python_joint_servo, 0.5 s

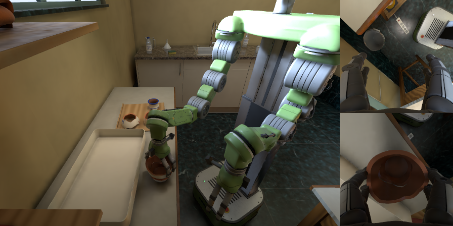R joints -22 35 10 68 119 148 30, 580 -1 77, 0 0 -100, -35 94 0, 108, tips 19 -64 147, 18 60 147, -18 62 147, -18 -65 148. L joints 11 -23 89 52 107 163 115, 464 270 146, 0 -1 -100, -94 -33 0, 126, tips 18 74 147, 18 -74 147, -18 -74 147, -18 74 147. Torso joints 691. Base. Camera 773 451 701, -39 -73 -57, -88 48 -1
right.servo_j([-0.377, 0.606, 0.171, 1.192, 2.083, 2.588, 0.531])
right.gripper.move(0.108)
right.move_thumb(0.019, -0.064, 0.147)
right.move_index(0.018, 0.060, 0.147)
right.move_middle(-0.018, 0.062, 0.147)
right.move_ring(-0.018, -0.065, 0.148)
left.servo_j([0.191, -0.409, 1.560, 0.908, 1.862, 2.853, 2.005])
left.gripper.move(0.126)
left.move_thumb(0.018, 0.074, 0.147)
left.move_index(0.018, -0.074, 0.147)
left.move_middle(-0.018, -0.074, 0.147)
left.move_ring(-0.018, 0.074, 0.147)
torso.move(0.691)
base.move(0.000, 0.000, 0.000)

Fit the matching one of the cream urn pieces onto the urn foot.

right.servo_j([-0.375, 0.601, 0.173, 1.196, 2.082, 2.588, 0.528])
right.gripper.move(0.093)
right.move_thumb(0.017, -0.035, 0.149)
right.move_index(0.020, 0.014, 0.145)
right.move_middle(-0.016, 0.016, 0.146)
right.move_ring(-0.016, -0.029, 0.152)
